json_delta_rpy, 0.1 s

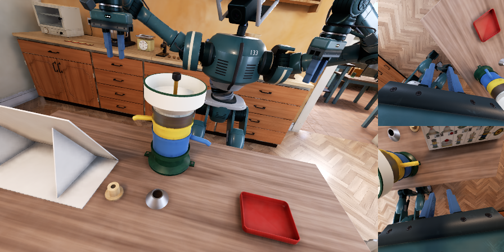R 363 -449 342, 0 0 -100, 0 -100 0, 28. L 346 208 356, 0 0 -100, 57 -82 0, 30. Base. Camera 942 -164 481, -84 -1 -54, -9 99 13

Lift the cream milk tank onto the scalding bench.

{"base": {"forward": 11.3, "left": -15.9, "turn_left": -0.6}}
